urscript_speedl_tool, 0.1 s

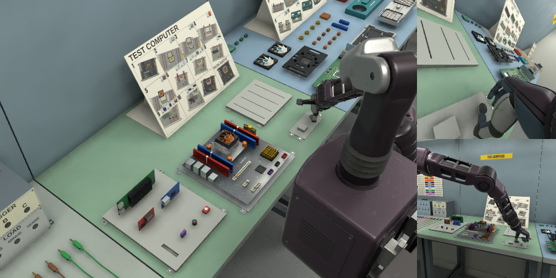R 361 1031 1112, 0 100 0, 13 0 99, 20, tips 14 17 91, 14 62 91, 5 37 62, -8 34 56, -18 33 50. Base. Camera 1043, 0 72 70, 100 0 0

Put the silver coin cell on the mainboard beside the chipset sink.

speedl(in_tool([0.000, 0.000, 0.018, 0.00, 0.00, 0.00]), a=5)
rq_move(194)
set_thumb([0.000, 0.000, 0.000])
set_index([0.000, 0.000, 0.000])
set_middle([0.000, 0.000, 0.000])
set_ring([0.000, 0.000, 0.000])
set_little([0.000, 0.000, 0.000])
set_base([0.000, 0.000, 0.00])
